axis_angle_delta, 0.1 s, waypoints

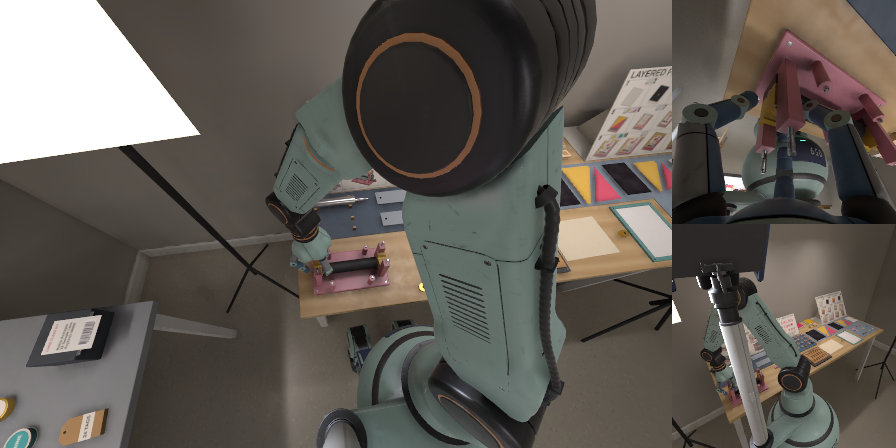R 246 213 78, -21 -14 -97, 3 -99 14, 32, tips 0 -40 147, 13 9 147, -14 9 147. Base. Camera 37 201 694, 47 -7 -88, -14 -99 0

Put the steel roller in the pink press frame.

position: 0.0 0.0 0.0; gripper: 3.1; thumb: 0.0 -0.1 0.0; index: 0.0 0.0 0.0; middle: 0.0 0.0 0.0
base: -0.1 0.0 0.0
